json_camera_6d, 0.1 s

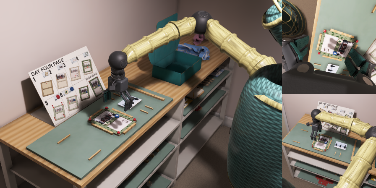R -111 50 1613, -5 86 52, -83 -32 45, 112. Camera 1044, 3 -86 -52
{"arm": {"position": [-0.111, 0.050, 1.613], "rotation": [-0.552, 0.407, -0.727, -0.832, -0.319, 0.454], "gripper": 0.112}}

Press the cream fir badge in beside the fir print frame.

{"arm": {"position": [-0.107, 0.047, 1.607], "rotation": [-0.553, 0.410, -0.725, -0.832, -0.312, 0.459], "gripper": 0.112}}
